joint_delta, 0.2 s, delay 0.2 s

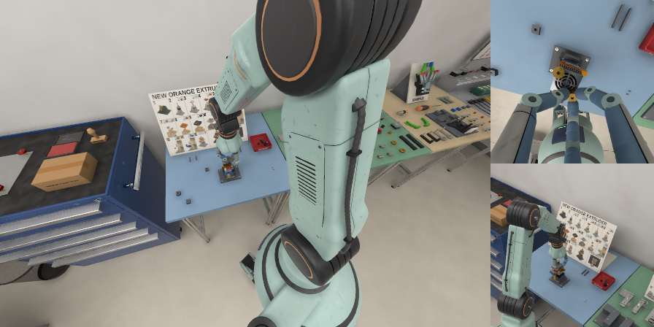R joints 7 11 123 1 40 117, 375 -45 136, 0 0 -100, -57 -82 0, 10, tips 0 -13 146, 12 6 146, -10 7 146. Torso joints 287. Base. Camera 28 164 678, 45 -36 -82, -63 -77 0

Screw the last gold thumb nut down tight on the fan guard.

R502500501503497961490t500507497i491497496m506492496 B500500500
